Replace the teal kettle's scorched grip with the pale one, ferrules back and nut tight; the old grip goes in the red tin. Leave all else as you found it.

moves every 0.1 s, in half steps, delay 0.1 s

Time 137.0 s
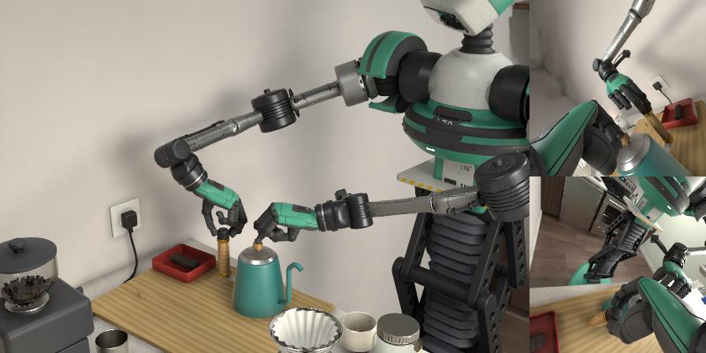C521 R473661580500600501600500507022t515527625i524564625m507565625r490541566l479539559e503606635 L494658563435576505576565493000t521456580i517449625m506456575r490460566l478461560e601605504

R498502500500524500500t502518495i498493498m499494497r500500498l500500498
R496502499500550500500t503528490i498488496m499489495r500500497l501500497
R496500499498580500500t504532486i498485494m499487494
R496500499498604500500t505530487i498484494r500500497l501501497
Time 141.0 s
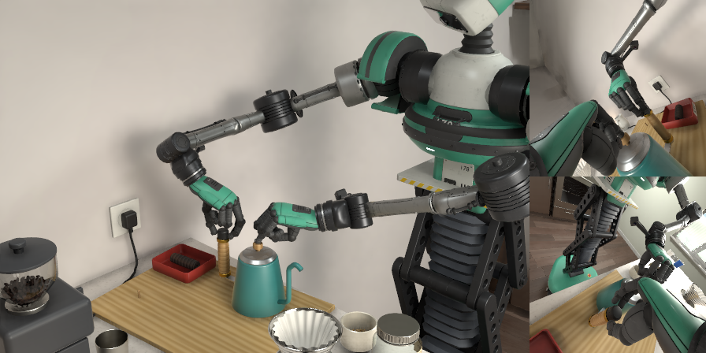C521 R473661580500600499599500487029t515525624i524569625m506569625r490540566l478539559e504609639 L494658563435576505576565493000t521456580i517449625m506456575r490460566l478461560e601605504

R500500502504456501500
hold
R498502500502496500500
hold
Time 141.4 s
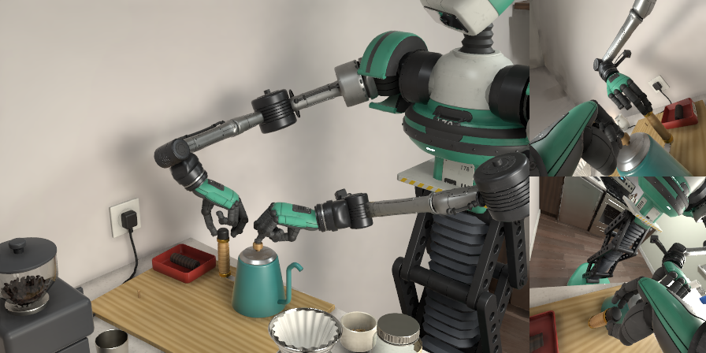C521 R474661580500600500600500507029t515525624i524569625m506569625r490540566l478539559e503607634 L494658563435576505576565493000t521456580i517449625m506456575r490460566l478461560e601605504

R498500500
Ri500498500m500499500
Rt500504500i500494500m500495500
R496502499
Rm500496500
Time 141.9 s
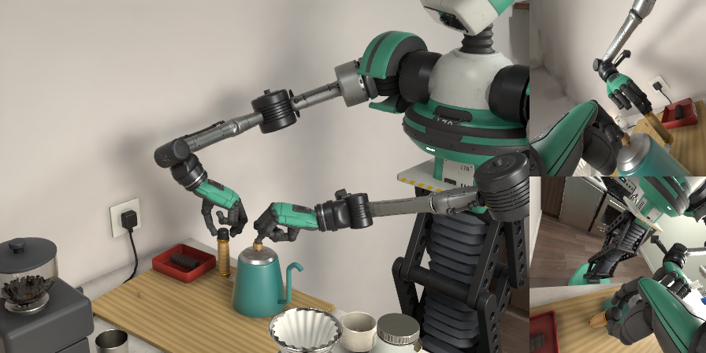C521 R473661580500600500600500507023t515527624i524565626m506565625r490540566l478539559e503607634 L494658563435576505576565493000t521456580i517449625m506456575r490460566l478461560e601605504

R498500498500502500500t501506499i499497499m500498499
R498500498500518500500t502520494i498491497m499492496r500500497l501500498
R496502497500542500500
R496502499500572500500t502520493i498490497m499492497r500500497l501501497e503502559
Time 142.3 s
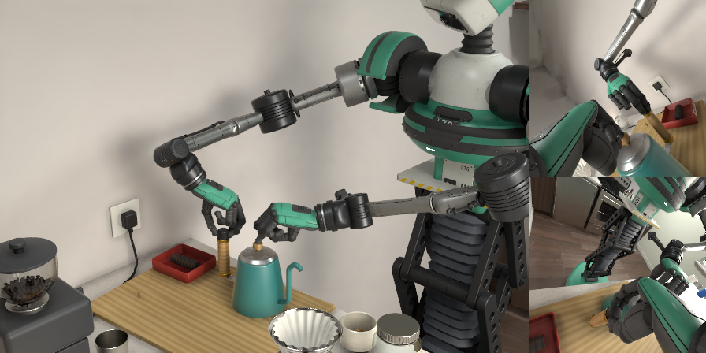C521 R473661580500600501600500492018t515531624i524563625m506563624r490540564l479539558e504608637 L494658563435576505576565493000t521456580i517449625m506456575r490460566l478461560e601605504

R496500499500598502500t502520493i498489496m500492497r500500497
R496500499498612502500t502521492i498488496m500491497l501500498
R496500501498616500500t502522491i498487495m500490495r500500497l500500498 Li500503499
R496500501498616500500t502523491r500500497l500500498
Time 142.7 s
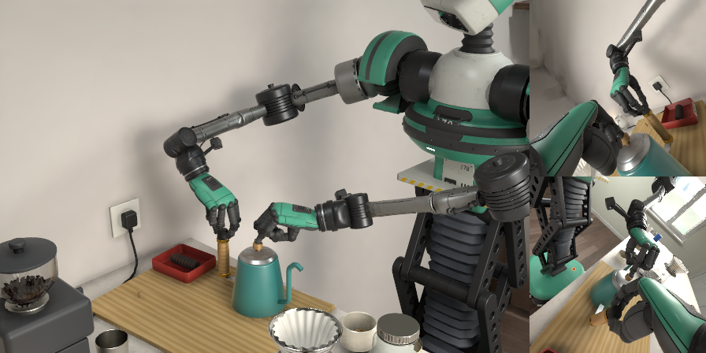C521 R473661580500600502565501424017t515532623i524563625m506563624r491540561l479540555e507607658 L494658563435576505576565493000t521456580i517449625m506456575r490460566l478461560e601605504

R496500499498616502500t502520493i498488496m500490496l500500498
R496500499498604502500t501519493r500501497l500501498
R498500502498590502500 Li500504498
R498500502498582502500t501518494i498489497m500492497l500501498
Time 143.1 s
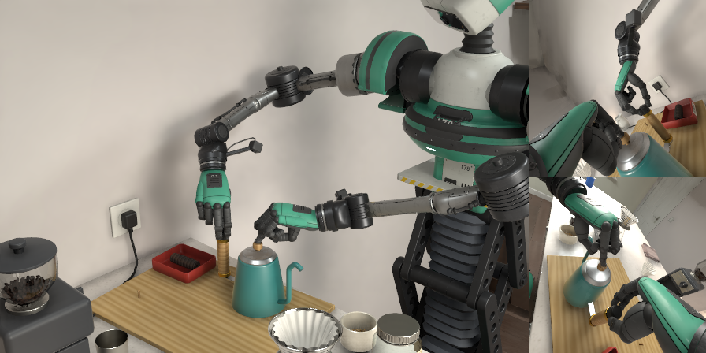C521 R473661580500600502493501400017t515532623i524563625m506563624r491541557l479541552e513598675 L495658563435576505576565493000t521456580i517448626m506456575r490460566l478461560e601605504

R498500500498578500500t501517494r499501499
R500500502500576500500t501516495i498490497l500501499 L500516498
R500502502500578500500t501515495m500493497r499501499
R500502500500588500500t501514495r500502499
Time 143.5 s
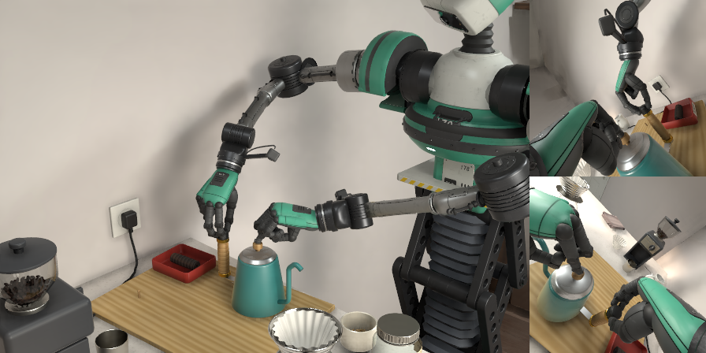C521 R473661580500600501439500421017t515532623i524563625m506564624r490541556l478542551e514595678 L495658563435576505576565493000t521456580i517449625m506456575r490460566l478461560e601605504

R500502500502602500500t501513496i499491497
R498502500502610500500 Li501505498
R498502500502614500500t501512496m500494498
R498502500502600500500t500506498i499497499m500497499
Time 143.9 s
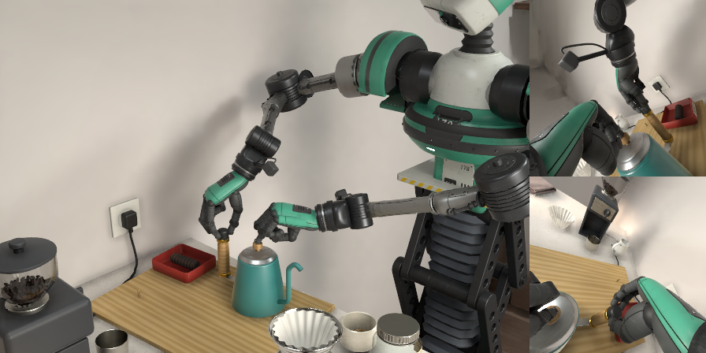C521 R473661580500600500401500489017t515531623i524563625m506563624r490543556l478542551e512608668 L495658563435576505576565493000t521456580i517449625m506456575r490460566l478461560e601605504

R498500502502576500500t500501500i499501500m500501500
R498500502502528500500t500499500i499502500m500502500
R500502502502476498500i500502500m500502500 L500514498
R500502502502432498500t500499499i500502500m500503500
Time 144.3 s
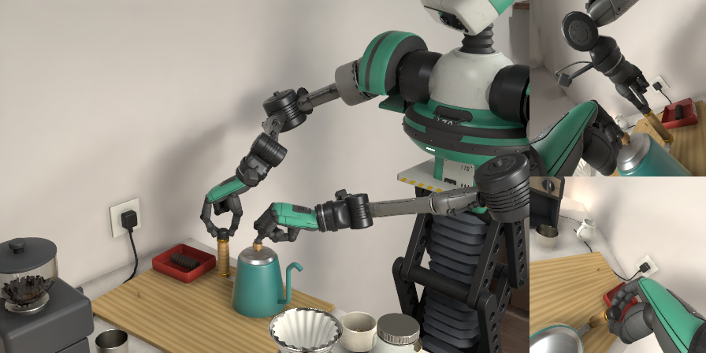C521 R473661580500600500401500512022t514529624i524565625m506565624r490543556l478542551e511613663 L495658563435576505576565493000t521456580i517449625m506456575r490460566l478461560e601605504

R500502500500402498500i500502500
R500500500500392498500t500499500i500502500m500501500 Li500505498
R500498500498394500500t500499500
R498498498498402500500t500498501i500502500m500501501r500498504l500498502
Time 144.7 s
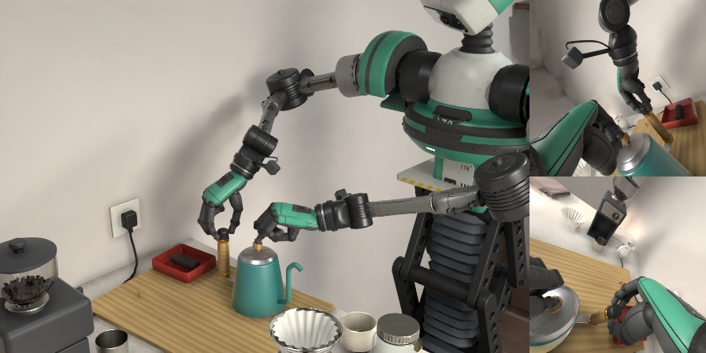C521 R473661581500600502419501441025t514527623i524568625m506567624r490543556l478542551e514599676 L494658563435576505576565493000t521456580i517449625m506456575r490460566l478461560e601605504

R496498497498412500500i500501500l501498503
R496498497496420499500r500499504
R494498497496422499500r500499504l501499502
R494498497498422500500t501499500r500499504l500498503
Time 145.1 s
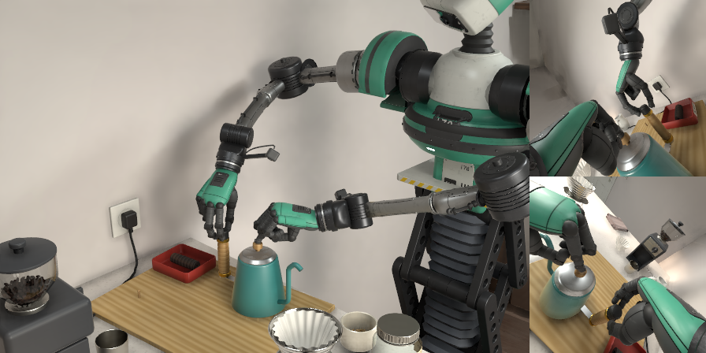C521 R473661581499600502469501405028t514526624i524569625m506568625r490541561l479540554e514596678 L494658563435576505576565493000t521456580i517449625m506456575r490460566l478461560e601605504

R495498495498420500500m501501500r500499505
R497500495500412498500r500500502l500500502
R499500496500398498500r500500502l501500502e474542429
R498500498500388498500
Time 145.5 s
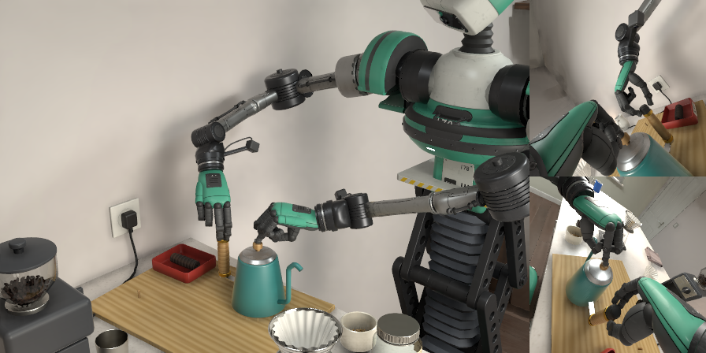C521 R472661580499600501535501406029t515525624i524569625m507569625r490540565l479538557e510604668 L494658563435576505576565493000t521456580i517449625m506456575r490460566l478461560e601605504

R498500498500384500500
R503500496502382500500r500500501l500501501
R503500496504384501500
R503498496504398501500
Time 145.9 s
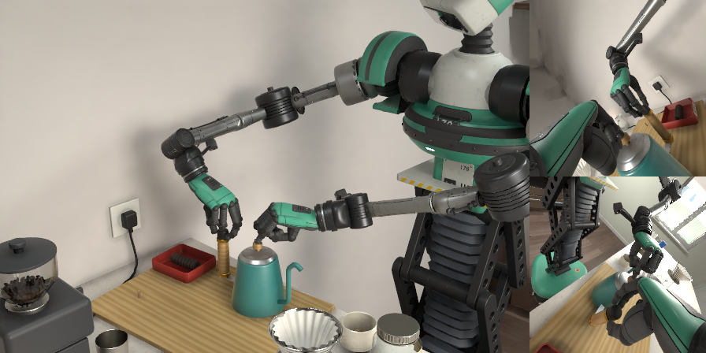C521 R473661580499600499594500466029t515525624i524569625m507569625r490540566l479539559e505609644 L494658563435576505576565493000t521456580i517449625m506456575r490460566l478461560e601605504

R502498498504420499500l500500501e491482430
R500500500504448501500
R498500502502478500500
hold
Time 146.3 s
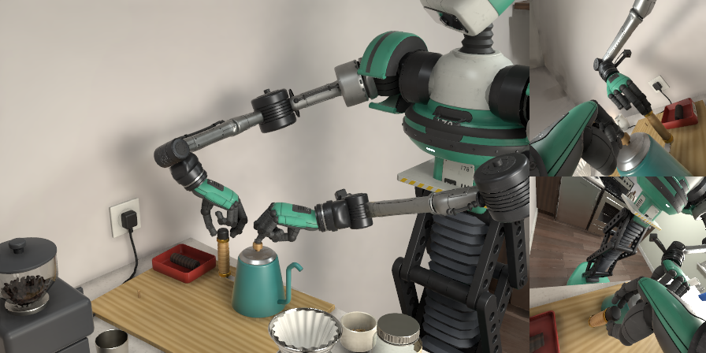C521 R473661580500600500600500507029t515525624i524569625m507569625r490540566l479539560e503607635 L494658563435576505576565493000t521456580i517449625m506456575r490460566l478461560e601605504

R498500500502500500500
hold
R498502500
Rt500505499i499497499m499497499r500500499l500500499
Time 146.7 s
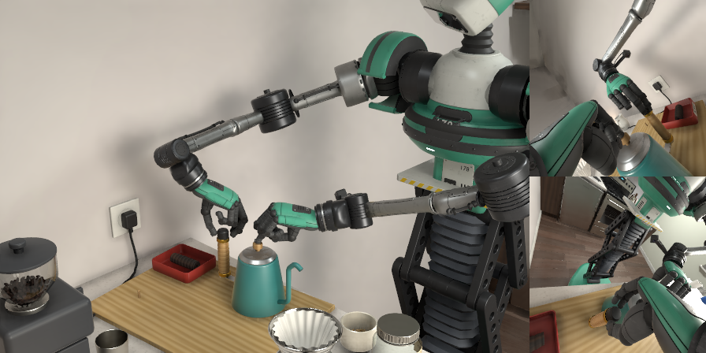C521 R473661580500600501600500507029t515525624i524569625m507569625r490540566l479539560e503607634 L494658563435576505576565493000t521456580i517449625m506456575r490460566l478461560e601605504

Rt500501500i500498500m500498500r499500500l500501500
R498502500t500503500i500496500m500496500
Rt500497501m500496501l500500501
Ri500496500m500496500
Ri500496500m500495500r501500500
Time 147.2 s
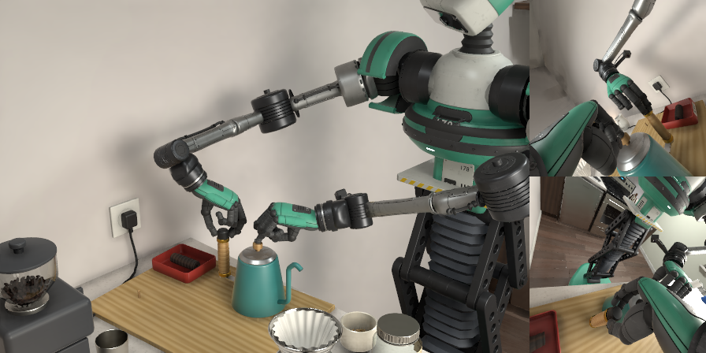C521 R473661580500600501600500507024t515526624i524564625m506564625r489540566l478539560e503607634 L494658563435576505576565493000t521456580i517449625m506456575r490460566l478461560e601605504

Ri500496500m500499500
Ri500496500
Ri500496500
Rt500508498i499498499m500495498r500500499l501500499
Rt501517496i499494498m500491497r500500497l501500497
Rt502525492i498490496m499487495
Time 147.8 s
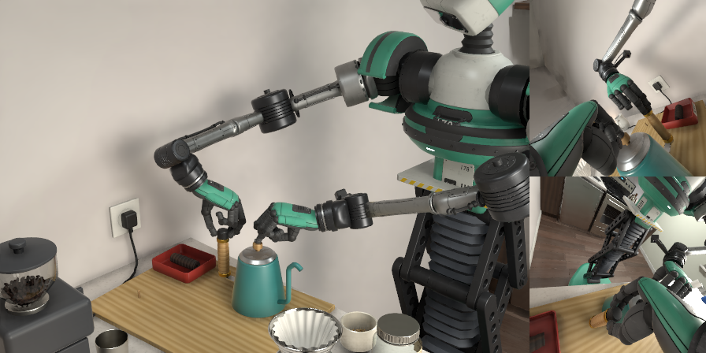C521 R473661580500600501600500507018t515528624i524560625m507562625r491540565l479539559e503607634 L494658563435576505576565493000t521456580i517449625m506456575r490460566l478461560e601605504

Rt502520494m499489495r500500497l501500497
R498500500500508500500t501515496i498493497m499491496r500500497l501500497
R498500498500524500500
R498500498500544500500r499500497l500500498
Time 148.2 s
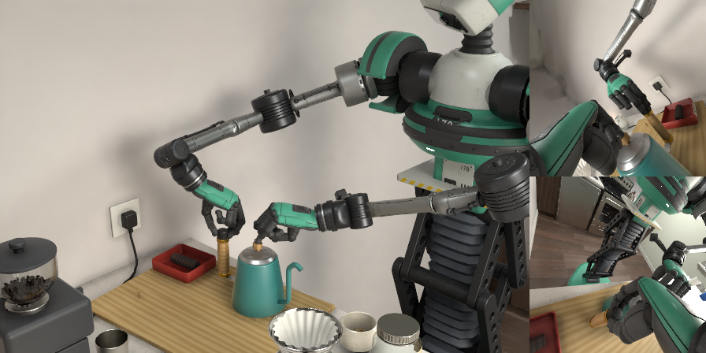C521 R473661580500600501600500499017t515529624i523560625m506562625r491540561l480539555e503607636 L494658563435576505576565493000t521456580i517449625m506456575r490460566l478461560e601605504

R498500500498560500500t502518494i499492497m500490495r499500497l500500498
R498500500498568500500l500500498
R498500500500568500500t502520494i499490497m500488495r500501497l500501498e510498568
R498500500500566500500t502522492i498489496m499487494
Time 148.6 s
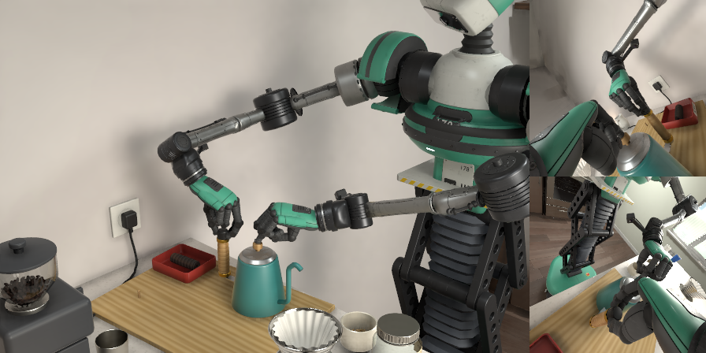C521 R473661580500600501588501453017t515529624i524560625m507562625r490540558l479539553e505608648 L494658563435576505576565493000t521456580i517449625m506456575r490460566l478461560e601605504

R498500500498564500500l500501499
R498500500498560500500r500501499l500501499
R500500500498558500500t502521493r500502499
R498500500500554502500
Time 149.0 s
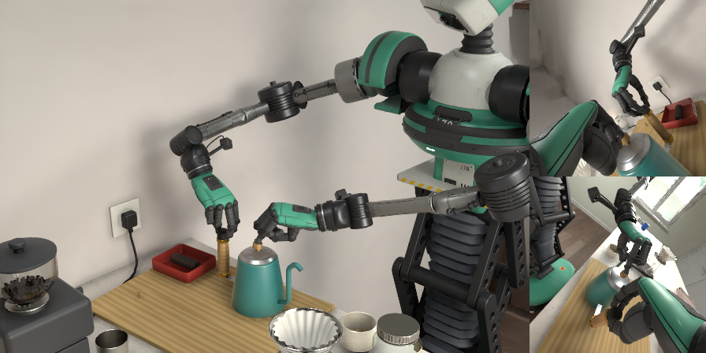C521 R473661580500600501559501419016t515530624i523560625m506562625r490541557l478541551e508607661 L494658563435576505576565493000t521456580i517449625m506456575r490460566l478461560e601605504

R498500500500552502500
R498500500498550500500
R498500502498548500500
R498500502500546500500 Li501504498
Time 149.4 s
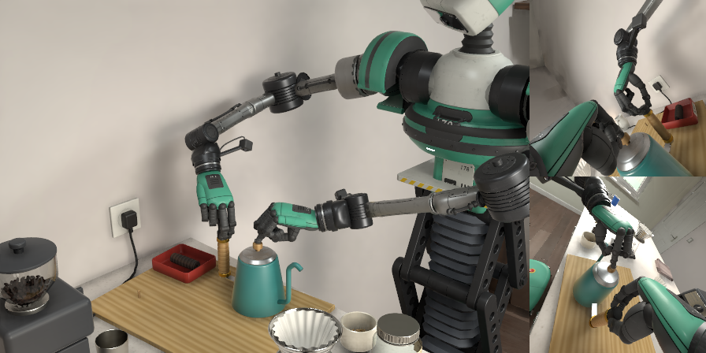C521 R473661580500600501525501403016t515530624i523560625m506562625r490542556l478541551e511602670 L494658563435576505576565493000t521456580i517449625m506456575r490460566l478461560e601605504

R498500502500542500500
R500498502500540500500
R500498502500536500500
R498498500500528502500 Li500504498
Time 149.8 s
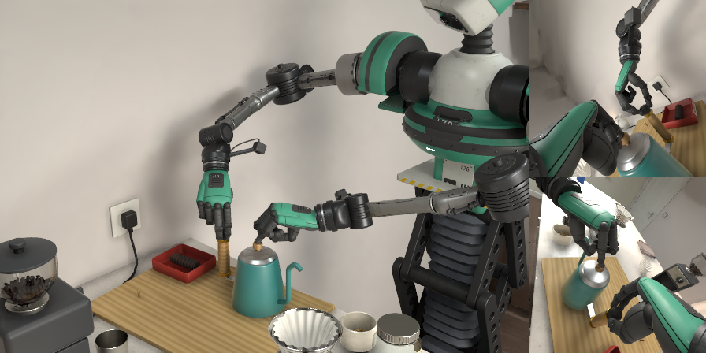C521 R473661580500600501495501400016t514530623i523560625m506563625r490542556l478541551e513598675 L494658563435576505576565493000t521456580i517449625m506456575r490460566l478461560e601605504

Li500504498
hold
R498498502500500500500
hold
hold
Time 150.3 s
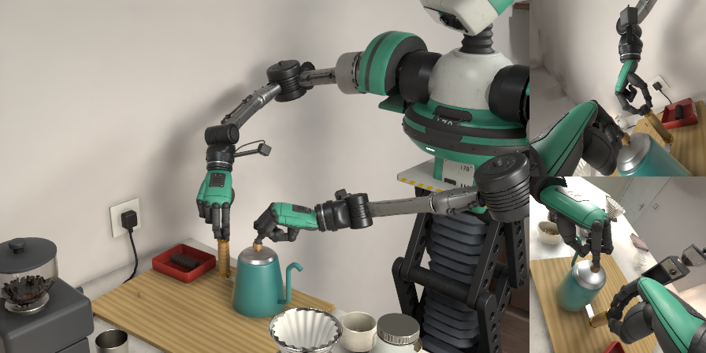C521 R473661580500600500489500401016t514530623i523560625m506563625r490542556l478541551e513597676 L494658563435576505576565493000t521456580i517449625m506456575r490460566l478461560e601605504

R498500502500518500500
R498500502500536500500
R500498502500550500500
R500500500500558500500
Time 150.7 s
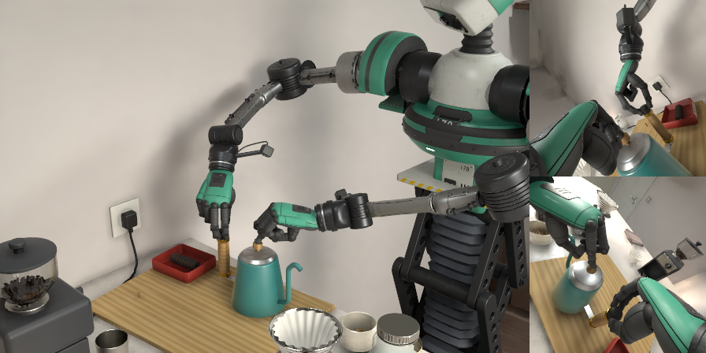C521 R473661580500600500472500404016t514530623i523560625m506563625r490542556l478541551e514595678 L494658563435576505576565493000t521456580i517449625m506456575r490460566l478461560e601605504

R500500500500560500500
R500500500500556500500
R498500500500552500500t506519494i499491497r499501499l500501499
R498500500502546500500t507521493i498490496m500485493
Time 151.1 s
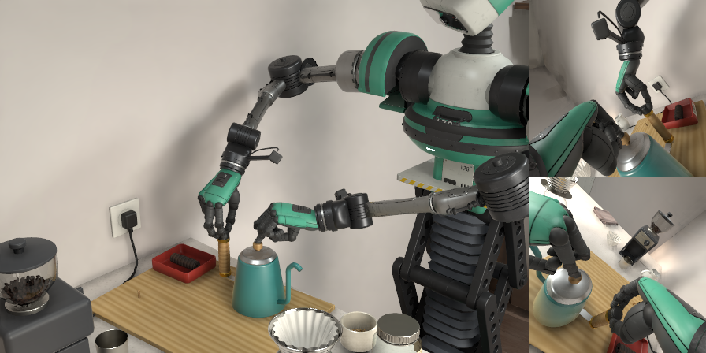C521 R473661580500600500435500424016t511530623i523559625m506563625r490542556l478541551e514596678 L494658563435576505576565493000t521456580i517449625m506456575r490460566l478461560e601605504

R500500500502542500500t508521493e492510485
R500500500500536500500
R500498500500520500500t509521493
hold
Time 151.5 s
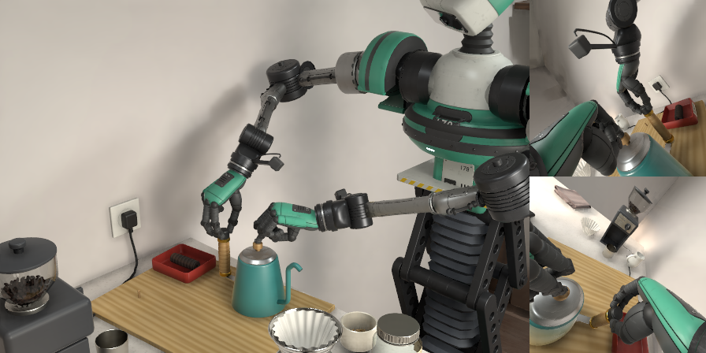C521 R473661580499600500417499444016t511530623i524559624m507563625r490543555l478542550e513598676 L494658563435576505576565493000t521456580i517449625m506456575r490460566l478461560e601605504

hold
R498500500500516500500
R498500500500530500500t510521492
R500500500502540500500 Li500503498
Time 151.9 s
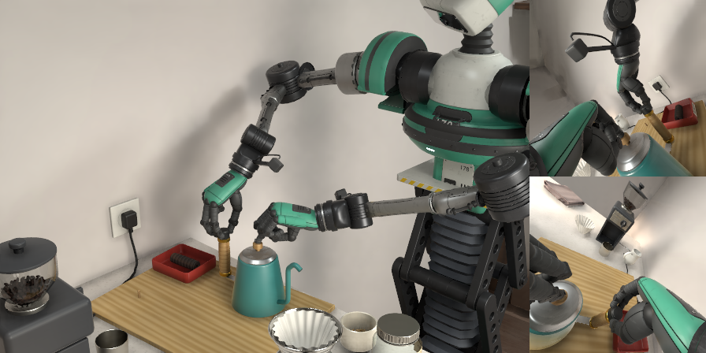C521 R473661580499600500412499452016t511530623i524559624m507563625r490543555l478542550e513600674 L494658563435576505576565493000t521456580i517449625m506456575r490460566l478461560e601605504

R500500500502546498500t511522492m499485493
R498500500500544500500
R498500498500540500500
R500500498500536500500
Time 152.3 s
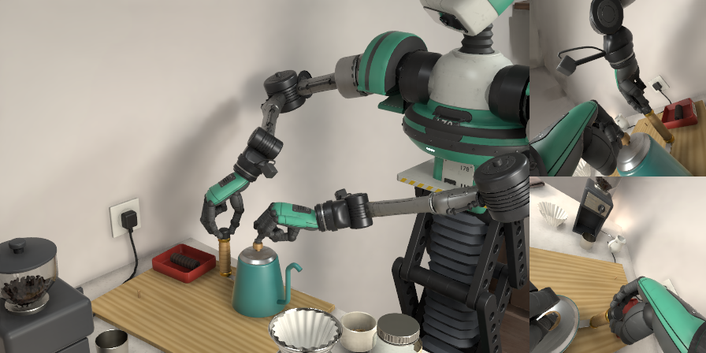C521 R473661580499600500402499482016t512530623i524559624m507563625r490543555l478542550e511606669 L494658563435576505576565493000t521456580i517449625m506456575r490460566l478461560e601605504

R500500500502530500500t512522492
R498500500502518500500
R498500498
Rt514522493m499484493
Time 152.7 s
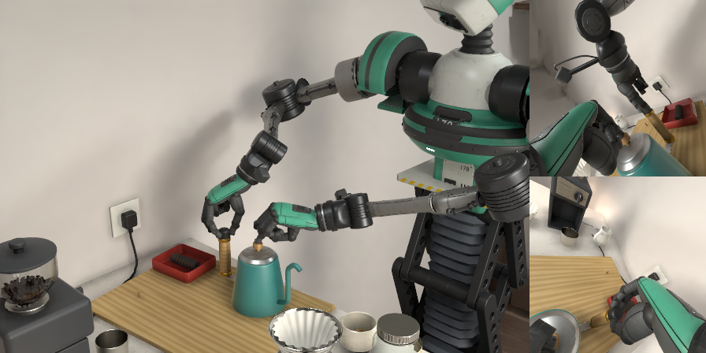C521 R473661580499600501400499499016t511530623i524559624m507563625r490543555l478542550e511609665 L494658563435576505576565493000t521456580i517449625m506456575r490460566l478461560e601605504

hold
Rt511517495i498493498m499488495
Rt504506499i499498500m499496499
Rt500500499i500501500m500501500
Rt500499500i500502500m500501500
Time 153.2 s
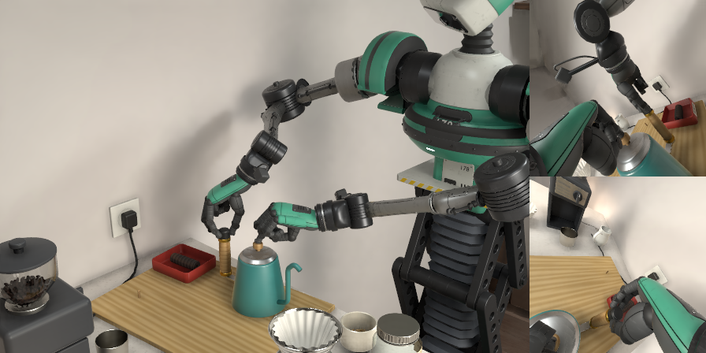C521 R473661580499600501400499499017t511529623i524559625m506564626r490543555l478542550e511609665 L495658563435576505576565493000t521456580i517449625m506456575r490460566l478461560e601605504

Rt501498500i500502500m501501500
Rt501498500i500503500m500502500
Rt501495500i500507500m500506499r500499501l500499501
Rt502493500i500511500m500508499r500499502l501497503
